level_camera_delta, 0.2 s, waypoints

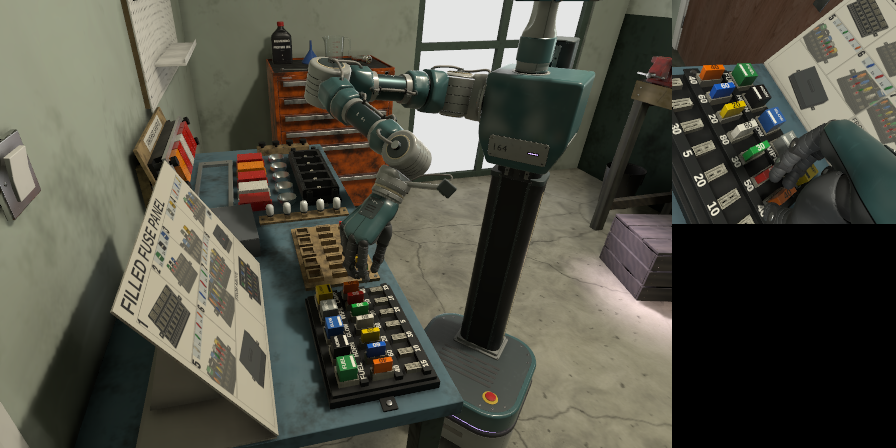R 59 465 621, -2 100 -3, -72 -3 -69, 18, tips 15 29 125, 24 62 126, 6 64 125, -10 41 66, -21 39 59. Camera 556, 0 51 86, 100 0 0

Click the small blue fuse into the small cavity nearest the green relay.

R498500523499484501493t501506498i499497499m500496499r500500499l500500499
